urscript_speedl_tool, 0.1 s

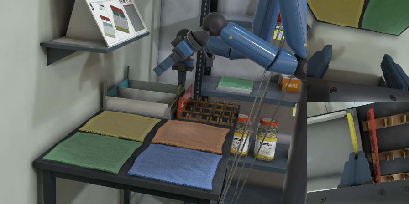R 160 482 1865, 2 99 10, 97 0 -26, 4. L 49 298 1361, -68 71 19, -27 -1 -96, 94. Base. Camera 1395, 2 30 96, 100 -6 0

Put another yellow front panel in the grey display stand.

speedl(in_tool([-0.001, -0.003, 0.021, 0.00, 0.00, 0.00]), a=5) # right
rq_move(244) # right
speedl(in_tool([0.000, 0.000, 0.000, 0.00, 0.00, 0.00]), a=5) # left
rq_move(0) # left
set_base([0.000, 0.000, 0.00])
